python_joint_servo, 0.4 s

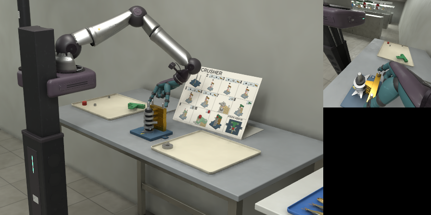R joints 20 70 -37 72 -140 -98 36, 375 -249 148, -48 1 -88, 1 100 0, 70, tips 18 -12 123, 17 101 126, 7 45 63, -10 43 56, -22 42 51. Torso joints 861. Base. Camera -1143 -1862 813, 66 69 -30, 72 -69 0
arm.servo_j([0.340, 1.223, -0.652, 1.258, -2.437, -1.710, 0.625])
arm.gripper.move(0.070)
arm.move_thumb(0.018, -0.012, 0.123)
arm.move_index(0.017, 0.101, 0.126)
arm.move_middle(0.007, 0.045, 0.063)
arm.move_ring(-0.010, 0.043, 0.056)
arm.move_little(-0.022, 0.042, 0.051)
torso.move(0.861)
base.move(0.000, 0.000, 0.000)

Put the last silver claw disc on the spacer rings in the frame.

arm.servo_j([0.314, 1.112, -0.694, 1.293, -2.475, -1.789, 0.632])
arm.move_thumb(0.016, -0.012, 0.123)
arm.move_index(0.016, 0.106, 0.124)
arm.move_middle(0.007, 0.043, 0.070)
arm.move_ring(-0.010, 0.041, 0.060)
arm.move_little(-0.022, 0.041, 0.054)
